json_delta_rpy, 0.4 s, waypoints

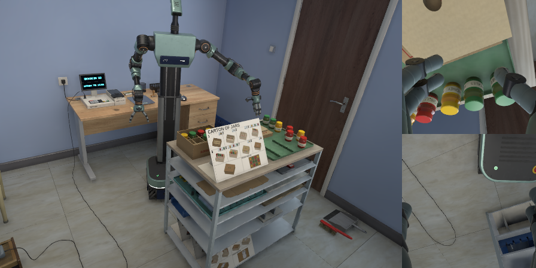R 98 -278 802, 0 1 -100, -9 100 1, 126, tips 0 -75 146, 12 74 147, -12 74 147. L 418 628 1009, 2 23 -97, -100 9 0, 56, tips 0 37 145, 12 -36 146, -12 -36 147. Base. Camera 2214 -298 1751, -86 24 -45, 22 97 9

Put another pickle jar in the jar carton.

{"right": {"position": {"x": -0.2, "y": 0.2, "z": 0.1}, "index": {"index_x": 0.0, "index_y": -0.1, "index_z": 0.0}, "middle": {"middle_x": 0.0, "middle_y": -0.1, "middle_z": 0.0}}, "left": {"position": {"x": -78.1, "y": 141.3, "z": -18.7}, "rotation": {"roll": -1.1, "pitch": 0.1, "yaw": 17.8}, "thumb": {"thumb_x": 0.0, "thumb_y": 0.3, "thumb_z": 0.0}, "index": {"index_x": 0.0, "index_y": 0.3, "index_z": 0.1}, "middle": {"middle_x": 0.0, "middle_y": 0.2, "middle_z": 0.0}}, "base": {"forward": -0.1, "left": -0.1, "turn_left": 0.0}}
